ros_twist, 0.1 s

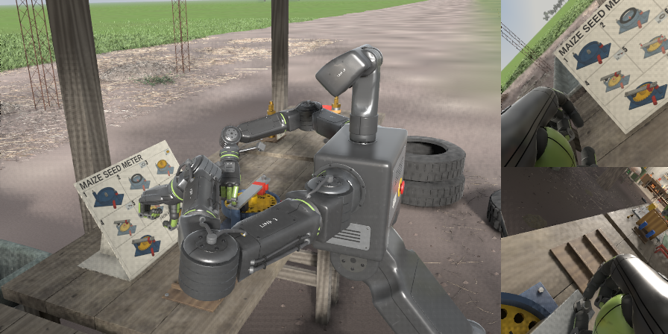R 429 -108 101, -3 8 -100, -40 91 9, 8, tips 17 29 106, 18 61 108, 7 43 74, -10 40 66, -21 39 60. L 453 251 202, 26 1 -96, -96 9 -26, 15, tips 17 -26 106, 17 -69 108, 6 -43 74, -10 -40 66, -22 -39 60. Base. Camera -180 1049 714, 40 -85 -35, -91 -42 -2

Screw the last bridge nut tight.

right_twist: {linear: {x: 0.000, y: 0.000, z: 0.000}, angular: {x: 0.01, y: 0.00, z: -0.16}}
right_gripper: {position: 0.000}
right_thumb: {thumb_x: 0.005, thumb_y: 0.034, thumb_z: -0.014}
right_index: {index_x: 0.009, index_y: -0.036, index_z: -0.017}
right_middle: {middle_x: 0.000, middle_y: 0.000, middle_z: -0.010}
right_ring: {ring_x: 0.000, ring_y: -0.005, ring_z: -0.010}
right_little: {little_x: 0.000, little_y: 0.000, little_z: 0.000}
left_twist: {linear: {x: 0.000, y: 0.000, z: 0.000}, angular: {x: 0.00, y: 0.00, z: 0.00}}
left_gripper: {position: 0.015}
left_thumb: {thumb_x: 0.000, thumb_y: 0.000, thumb_z: 0.000}
left_index: {index_x: 0.000, index_y: 0.000, index_z: 0.000}
left_middle: {middle_x: 0.000, middle_y: 0.000, middle_z: 0.000}
left_ring: {ring_x: 0.000, ring_y: 0.000, ring_z: 0.000}
left_little: {little_x: 0.000, little_y: 0.000, little_z: 0.000}
cmd_vel: {linear: {x: 0.000, y: 0.000}, angular: {z: 0.00}}
